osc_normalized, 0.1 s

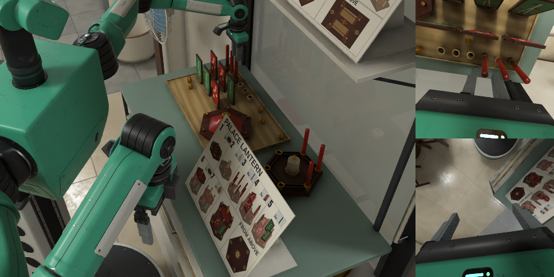R 455 -207 1309, 0 0 -100, 0 100 0, 110. L 337 825 982, 0 0 -100, -64 77 0, 29. Base. Camera 733 -708 2064, -23 68 -70, 95 31 -2

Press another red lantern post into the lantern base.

[0.000, 0.000, 0.000, 0.000, 0.000, 0.000, -1.00, 0.003, 0.000, -0.078, 0.000, 0.000, 0.000, 0.47, 0.000, 0.000, 0.000]
